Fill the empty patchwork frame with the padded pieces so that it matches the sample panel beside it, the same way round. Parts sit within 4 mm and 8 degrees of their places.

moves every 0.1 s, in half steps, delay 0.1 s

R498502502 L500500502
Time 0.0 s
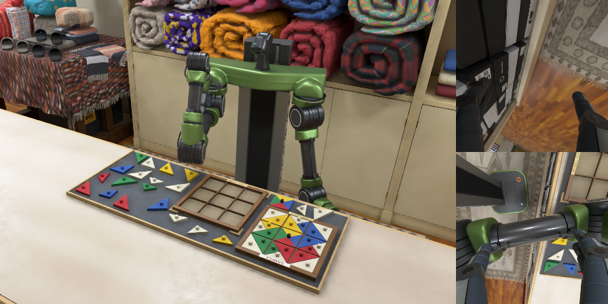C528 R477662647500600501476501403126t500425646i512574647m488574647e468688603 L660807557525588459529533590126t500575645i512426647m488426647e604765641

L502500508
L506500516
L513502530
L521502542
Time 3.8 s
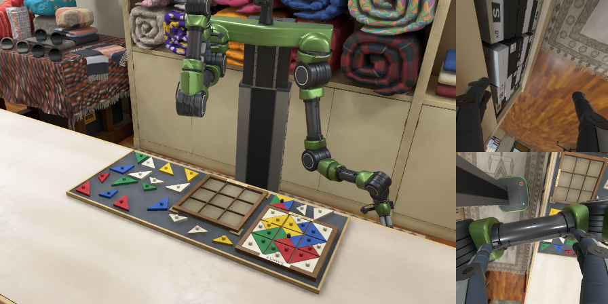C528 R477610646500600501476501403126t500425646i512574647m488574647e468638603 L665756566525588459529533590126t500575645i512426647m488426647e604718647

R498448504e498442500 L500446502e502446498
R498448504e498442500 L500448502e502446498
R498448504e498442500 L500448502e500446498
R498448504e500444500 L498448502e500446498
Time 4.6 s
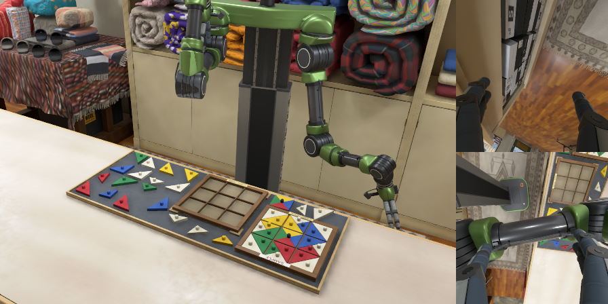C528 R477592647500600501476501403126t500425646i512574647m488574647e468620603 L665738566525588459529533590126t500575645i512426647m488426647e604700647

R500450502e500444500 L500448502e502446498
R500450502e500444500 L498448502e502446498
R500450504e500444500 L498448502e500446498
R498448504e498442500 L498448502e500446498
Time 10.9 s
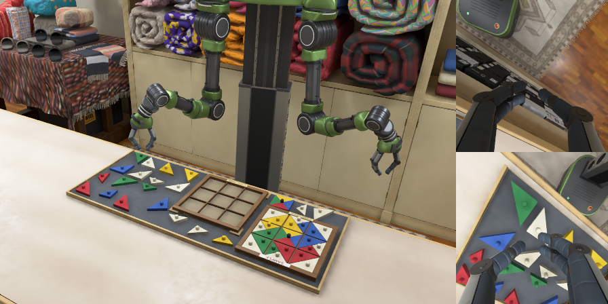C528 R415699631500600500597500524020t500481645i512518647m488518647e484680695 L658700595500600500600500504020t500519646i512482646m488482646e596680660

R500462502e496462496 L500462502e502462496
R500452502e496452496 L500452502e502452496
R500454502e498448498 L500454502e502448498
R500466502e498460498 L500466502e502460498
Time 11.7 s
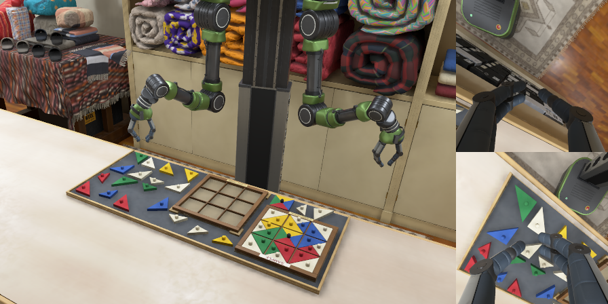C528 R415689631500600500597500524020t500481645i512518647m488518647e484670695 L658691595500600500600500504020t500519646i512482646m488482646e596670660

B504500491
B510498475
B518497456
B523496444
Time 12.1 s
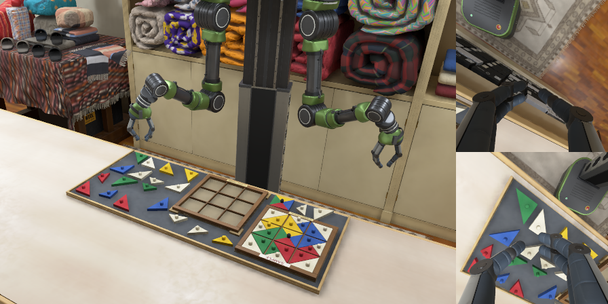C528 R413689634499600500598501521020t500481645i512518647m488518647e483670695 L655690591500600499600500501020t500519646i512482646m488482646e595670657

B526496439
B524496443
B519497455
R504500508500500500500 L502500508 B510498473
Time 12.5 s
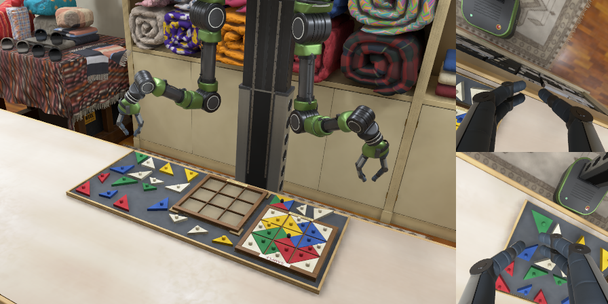C528 R398690646500600500600500505020t500481645i512518647m488518647e479670695 L630691563500600500599500485020t500519646i512482646m488482646e582670640

R506498510
hold
hold
hold
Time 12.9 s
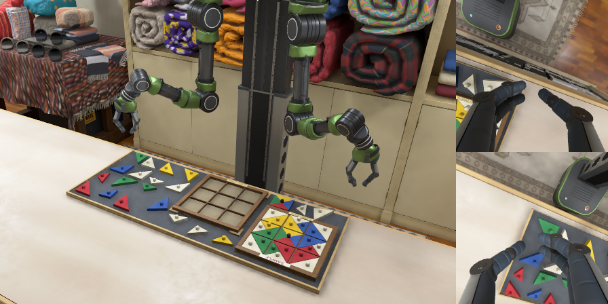C528 R395689652500600500600500500020t500481645i512518647m488518647e478670696 L622690558500600500598500480020t500519646i512482646m488482646e578670636

hold
hold
hold
hold
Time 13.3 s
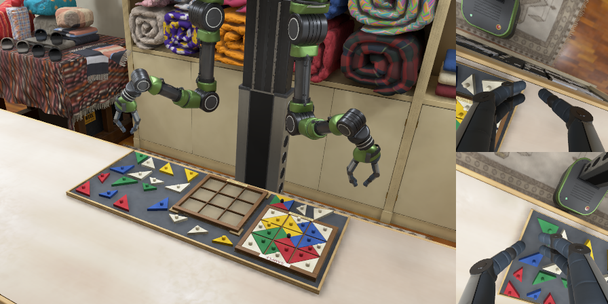C528 R395690651500600500600500500020t500481645i512518647m488518647e477670696 L623691557500600500598500480020t500519646i512482646m488482646e579670636

hold
hold
hold
hold
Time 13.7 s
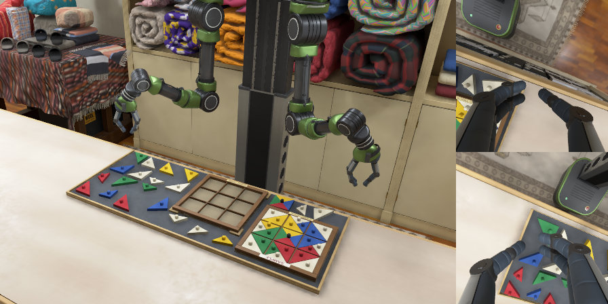C528 R395689652500600500600500500020t500481645i512518647m488518647e477670696 L623690558500600500598500480020t500519646i512482646m488482646e578670636

R514528494
R532556485
R550584479
R555596475
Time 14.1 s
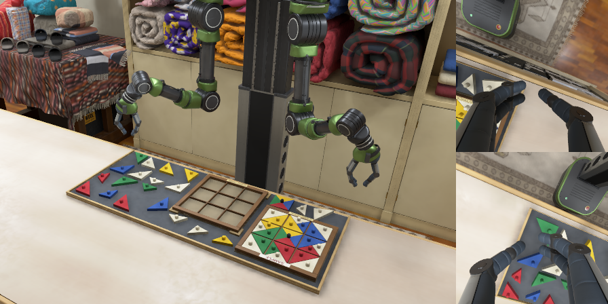C528 R397693650500600500600500500020t500481645i512518647m488518647e479670698 L622690558500600500598500480020t500519646i512482646m488482646e578670636

R555596473
R549586475
R534558483
R516530494
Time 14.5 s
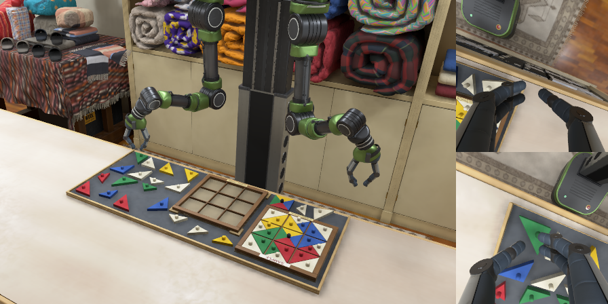C528 R406708646500600501600500500020t500481645i512518647m488518647e485670704 L623690558500600500598500480020t500519646i512482646m488482646e578670636

hold
hold
hold
R500516502t500503501i500495500m500495500
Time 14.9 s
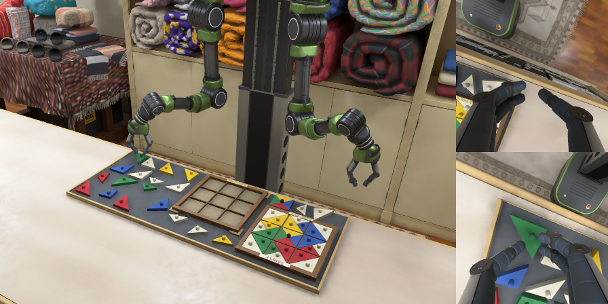C528 R408712645500600500600500500020t500481645i512518647m488518647e486670705 L623690558500600500598500480020t500519646i512482646m488482646e578670636

R500528500t500504501i500494500m500494500
R500528502t500504501i500494500m500494500
Rt500506500i500494500m500494500
R500506502t500506500i500494500m500494500
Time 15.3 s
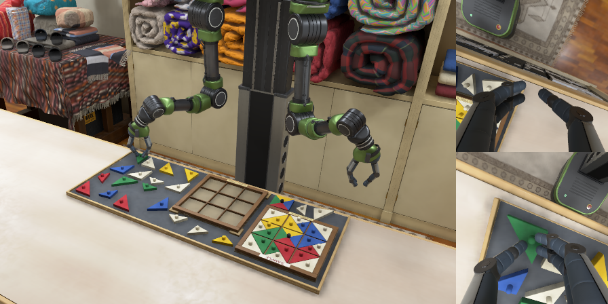C528 R408716644500600500600500500011t500485646i512512647m488512647e486669705 L623690558500600500598500480020t500519646i512482646m488482646e578670636

Rt500506499i500499499m500494499
Rt500502499i500498499m500497499
Rt500505498i500495498m500498499
Rt500506498i500493498m500498499
R502500502t500506498
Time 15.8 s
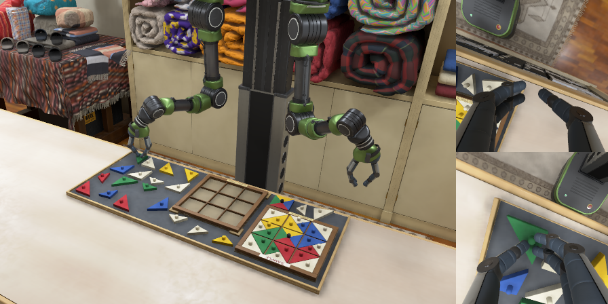C528 R408716645500600500600500500005t500488646i512512647m488507646e486669705 L623690558500600500598500480020t500519646i512482646m488482646e578670636

R506480498
R512456490500500498500
R527438465
R547436441
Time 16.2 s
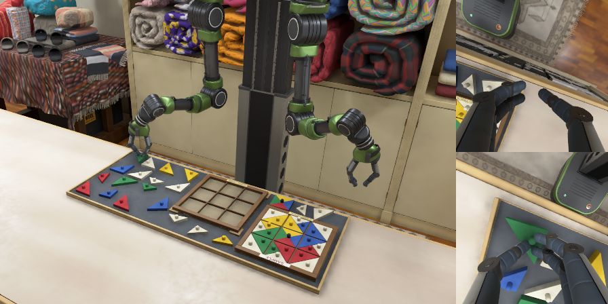C528 R409713644500600500600500500003t500489646i512512647m488505646e486670705 L623690558500600500598500480020t500519646i512482646m488482646e578670636

R570444412500502500500
R588454392500504502500
R599464380498504502500
R603474374498504502500
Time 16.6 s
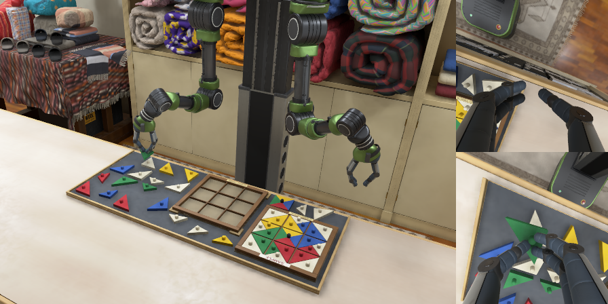C528 R419702631499600501600501499003t500489646i512512647m488505646e481670701 L623690558500600500598500480020t500519646i512482646m488482646e578670636

R605482372498504504500
R605490372496504504500
R605498372496504506500
R605502372496502506500
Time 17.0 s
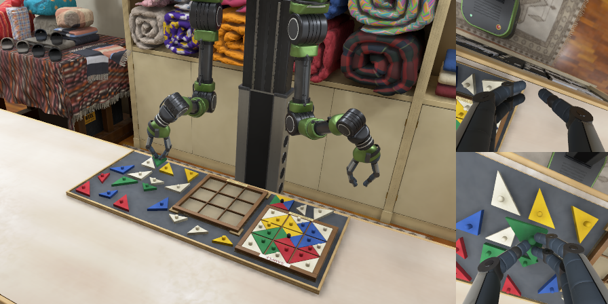C528 R436699609496600500600504497003t500489646i512512647m488505646e476670688 L623690558500600500598500480020t500519646i512482646m488482646e578670636

R605508372496502506500
R605510372496502506500
R603516372494504508500
R603520374494502508500
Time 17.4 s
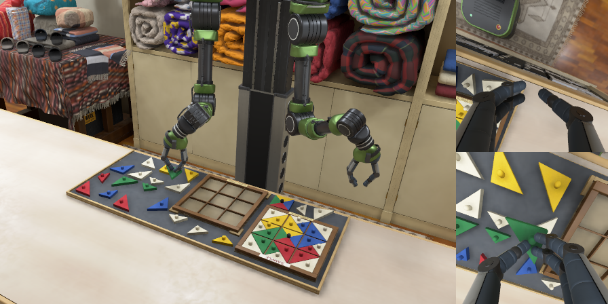C528 R454699587492600498600508495003t500489646i512512647m488505646e477667670 L623691558500600500598500480020t500519646i512482646m488482646e578670636

R597528382494502508500
R588532394496502506500
R570538416496502506500
R551538441
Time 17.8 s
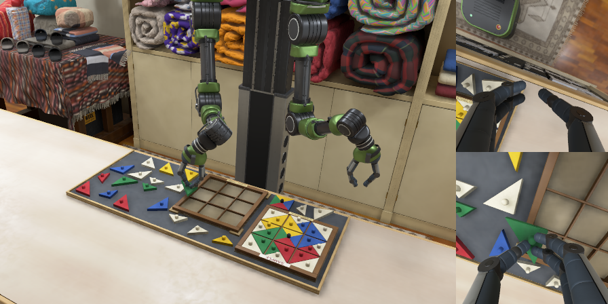C528 R471704565486599496599514493003t500489646i512512647m488505646e484659652 L623691557500600500598500480020t500519646i512482646m488482646e578670636

R527528469496500504500
R512514488
R502506500498500500500
R498502502
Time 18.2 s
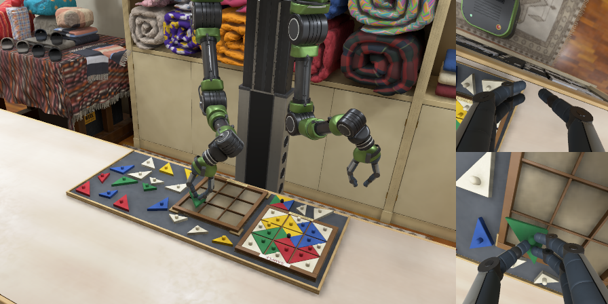C528 R478708557483598495598516492003t500489646i512512647m488505646e488653644 L623691557500600500598500480020t500519646i512482646m488482646e578670636

hold
hold
hold
hold
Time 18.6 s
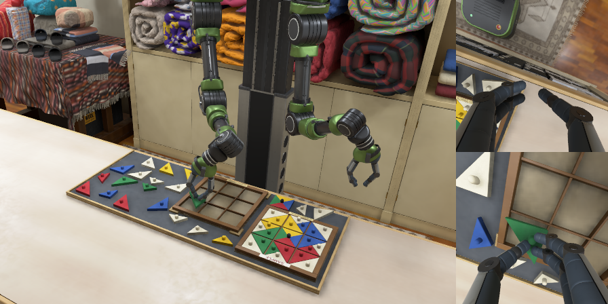C528 R478709557484599495598516492003t500489646i512512647m488505646e488653644 L623691558500600500598500480020t500519646i512482646m488482646e578670636

R498500502
hold
Rt500504498i500492497
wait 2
R498510506498500504500
R500518510496500506500
R506520512
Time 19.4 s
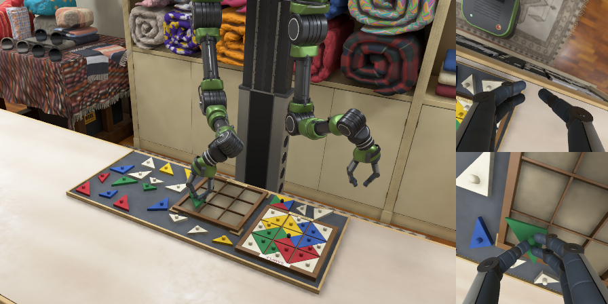C528 R477709557483598495598517492003t500489645i512512647m488505646e488653644 L623691558500600500598500480020t500519646i512482646m488482646e578670636

R510516510
R506512506504500490500
R498514502508500478500
R488516498511500466500
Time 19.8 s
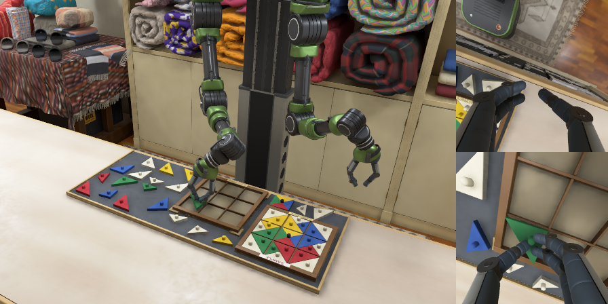C528 R479712558484599494598516492003t500488646i512511647m488505646e488654645 L623691558500600500598500480020t500519646i512482646m488482646e578670636

R484518498511500464500
R488514500507500474500
hold
hold
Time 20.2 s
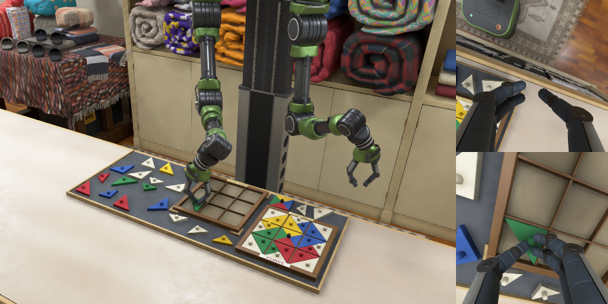C528 R477714558502600500600498492003t500488645i512511647m488505646e484653642 L623691557500600500598500480020t500519646i512482646m488482646e578670636

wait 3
Rt500502500i500497499
R498504502t500499500i500499500
Rt500498500i500501500m500502500
R498502502500502498500t500497500i500503500m500503500
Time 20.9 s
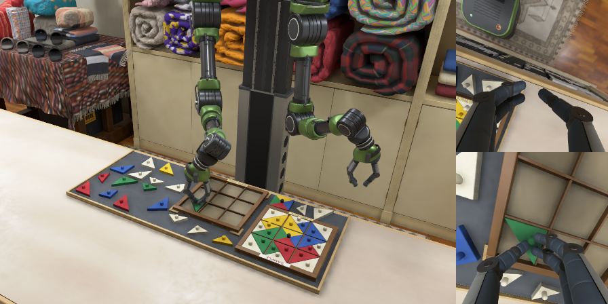C528 R477714558502600500600498493004t500488645i512512647m488505646e484653642 L623691558500600500598500480020t500519646i512482646m488482646e578670636

R494488502500508498500t500496500i500504500m500505500
R486470502500516500500t500493500i500507499m500510500
R464458499498524502500m500509501
R436460497500532502500t500497500i500503500m500507501
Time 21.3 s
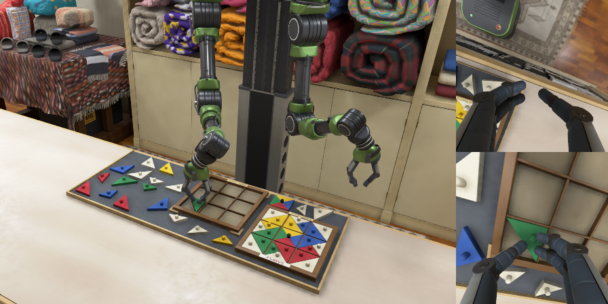C528 R476711558503600500599497487015t500482645i512517647m488512645e483653642 L623691557500600500598500480020t500519646i512482646m488482646e578670636

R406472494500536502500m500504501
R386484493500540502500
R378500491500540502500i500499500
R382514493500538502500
